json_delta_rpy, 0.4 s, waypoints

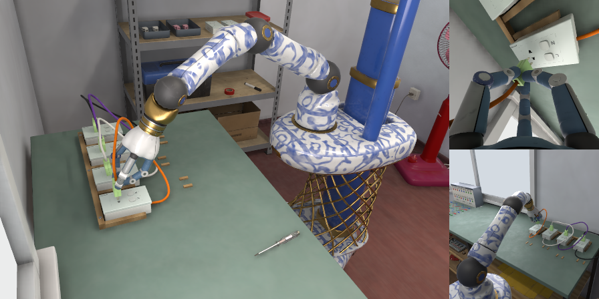R 765 189 100, 52 1 -85, -44 86 -26, 9, tips 0 -15 146, 4 3 142, -14 10 147. Base. Camera 862 966 686, -36 -76 -54, -92 40 5

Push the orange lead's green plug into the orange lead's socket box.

{"arm": {"position": {"x": -0.3, "y": -2.3, "z": -4.0}, "rotation": {"roll": 0.5, "pitch": 0.7, "yaw": 0.5}, "grip": 0.00, "thumb": {"thumb_x": 0.0, "thumb_y": 6.1, "thumb_z": -3.0}, "index": {"index_x": 3.0, "index_y": 1.8, "index_z": 1.4}, "middle": {"middle_x": 7.1, "middle_y": -8.1, "middle_z": -4.1}}, "base": {"forward": 0.1, "left": 0.0, "turn_left": 0.0}}
